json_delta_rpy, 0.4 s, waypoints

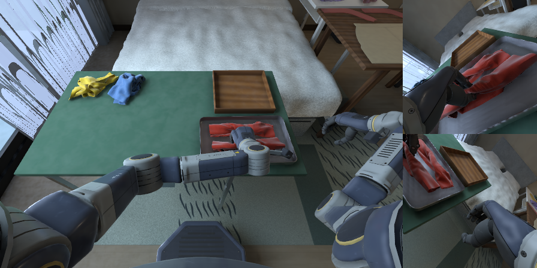R 437 -487 890, 0 0 -100, 91 42 0, 38, tips 14 21 124, 21 73 125, 4 73 125, -13 74 122, -28 76 109. L 439 -167 836, 22 -1 -98, -98 1 -22, 0, tips 15 -35 126, 23 -51 126, 4 -50 125, -13 -48 122, -28 -49 109. Base. Head 0 57. Camera 72 -2 1451, 56 0 -83, 0 -100 0

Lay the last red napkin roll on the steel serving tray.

{"right": {"position": {"x": 0.1, "y": 0.2, "z": 0.0}, "grip": 0.40, "thumb": {"thumb_x": 0.2, "thumb_y": 0.5, "thumb_z": 0.0}, "index": {"index_x": 0.0, "index_y": -0.1, "index_z": 0.0}, "middle": {"middle_x": -0.1, "middle_y": 0.8, "middle_z": 0.4}, "ring": {"ring_x": 0.0, "ring_y": 0.1, "ring_z": 0.0}, "little": {"little_x": 0.1, "little_y": 0.1, "little_z": 0.0}}, "left": {"position": {"x": -9.2, "y": 0.0, "z": -7.2}, "rotation": {"roll": 0.0, "pitch": -5.4, "yaw": 0.1}, "thumb": {"thumb_x": 2.7, "thumb_y": -27.9, "thumb_z": -11.0}, "index": {"index_x": -3.3, "index_y": 13.2, "index_z": -5.3}, "middle": {"middle_x": 0.1, "middle_y": 4.7, "middle_z": -2.2}, "ring": {"ring_x": -0.2, "ring_y": 0.8, "ring_z": -0.4}, "little": {"little_x": 0.1, "little_y": -0.2, "little_z": 0.0}}}
